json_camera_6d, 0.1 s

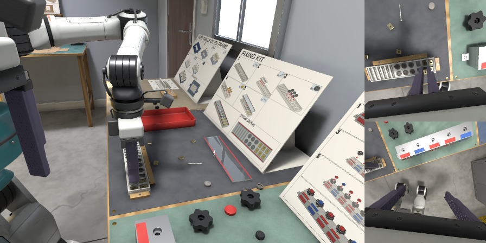R -203 91 254, -3 90 44, -16 43 -89, 128. L -120 131 585, -3 90 44, 28 43 -86, 11. Base. Camera 412, 3 -90 -44
{"right": {"position": [-0.203, 0.091, 0.254], "rotation": [0.986, 0.095, -0.134, -0.162, 0.432, -0.887], "gripper": 0.128}, "left": {"position": [-0.120, 0.131, 0.585], "rotation": [0.961, -0.097, 0.259, 0.275, 0.428, -0.861], "gripper": 0.011}, "base": [0.000, 0.000, 0.000]}

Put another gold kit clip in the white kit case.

{"right": {"position": [-0.203, 0.090, 0.254], "rotation": [0.987, 0.095, -0.134, -0.161, 0.432, -0.887], "gripper": 0.128}, "left": {"position": [-0.120, 0.133, 0.585], "rotation": [0.961, -0.096, 0.259, 0.275, 0.428, -0.861], "gripper": 0.007}, "base": [0.000, 0.000, 0.000]}
